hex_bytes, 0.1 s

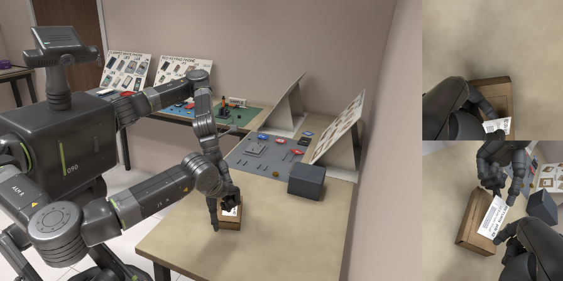R 35 557 674, 16 98 -11, 41 4 91, 51, tips 15 2 125, 15 92 125, 6 43 74, -10 40 66, -22 39 59. L 64 553 803, 41 43 -80, 11 -90 -42, 5, tips 15 -33 124, 15 -61 126, 6 -44 74, -10 -40 66, -21 -39 59. Base. Camera 633, 0 43 90, 100 0 0

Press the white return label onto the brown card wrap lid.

8048148058008008007938008008008008008008008008008008008008008008007FC7D781287D81984CF3F800800800800800800800800800800800800800800800800800800
